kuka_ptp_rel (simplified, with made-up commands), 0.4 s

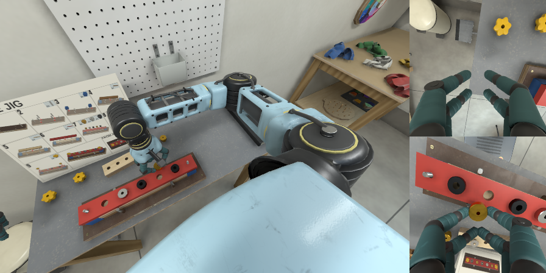R joints 71 30 -79 115 75 -98 -16, 382 -51 112, 1 0 -100, -14 99 -1, 23, tips 18 -19 130, 19 21 132, -19 6 126, -19 -6 126. L joints 113 69 -123 100 -84 77 -65, 464 372 121, 0 0 -100, -5 -100 0, 20, tips 19 18 131, 19 -18 131, -19 -18 131, -19 18 131. Torso joints 687. Base. Camera 109 -45 576, 43 -37 -82, -64 -76 0

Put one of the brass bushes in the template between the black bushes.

R: PTP_REL {A1 -0.62, A2 -1.38, A3 -0.70, A4 0.24, A5 -0.82, A6 0.15, A7 1.67}
R: GRIP(8.5)
L: GRIP(20.4)
